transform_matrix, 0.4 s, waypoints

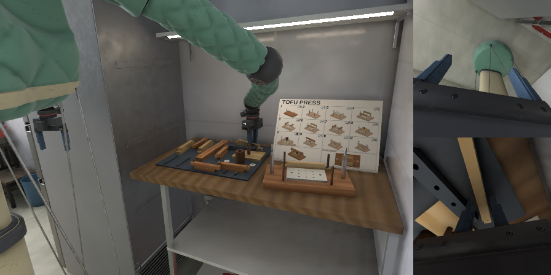R 881 -499 846, 0 0 -100, 82 -57 0, 30. L 366 229 965, 0 0 -100, 0 -100 0, 110. Base. Camera -425 -631 1265, 92 27 -28, 26 -96 -5
right matrix: 0.570 0.821 0.001 0.881 0.821 -0.570 0.001 -0.499 0.001 0.000 -1.000 0.846; gripper: 0.030
left matrix: 1.000 0.000 -0.002 0.366 0.000 -1.000 0.000 0.229 -0.002 0.000 -1.000 0.965; gripper: 0.110
base: 0.000 0.000 0.000

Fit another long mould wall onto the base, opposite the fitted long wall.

right matrix: 0.570 0.822 0.002 0.881 0.822 -0.570 -0.001 -0.500 0.000 0.002 -1.000 0.832
